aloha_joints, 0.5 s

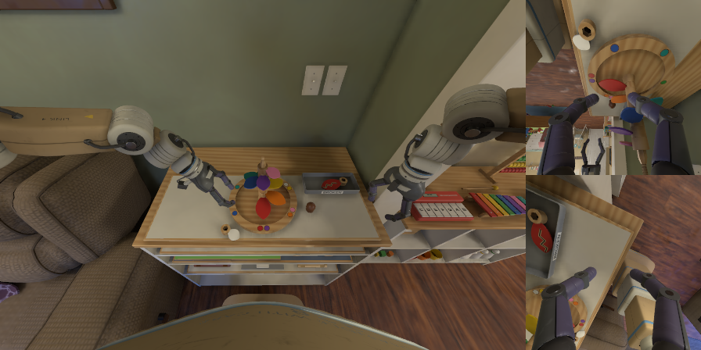R joints 113 48 -125 108 -69 9 -54, 369 -352 176, 0 0 -100, -93 -36 0, 50, tips 0 -34 146, 0 33 147. L joints 96 33 -111 101 -42 8 -11, 419 102 170, 8 -50 -86, 99 16 0, 43, tips 0 30 146, 0 -30 146. Torso joints 626. Base. Head 0 49. Camera 95 0 633, 66 0 -75, 0 -100 0
[1.676, 0.571, -1.930, 1.762, -0.732, 0.133, -0.186, 0.34, 0.000, 0.030, 0.146, 0.000, -0.030, 0.146, 1.977, 0.835, -2.179, 1.891, -1.201, 0.160, -0.938, 0.39, 0.000, -0.034, 0.146, 0.000, 0.033, 0.147, 0.626, 0.000, 0.000, 0.000, 0.001, 0.849]

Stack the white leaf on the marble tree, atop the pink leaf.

[1.448, 0.744, -2.049, 1.911, -0.541, -0.141, -0.296, 0.34, 0.000, 0.030, 0.146, 0.000, -0.030, 0.146, 1.974, 0.832, -2.180, 1.887, -1.200, 0.158, -0.939, 0.40, 0.000, -0.033, 0.146, 0.000, 0.033, 0.147, 0.627, 0.000, 0.000, 0.000, 0.002, 0.848]
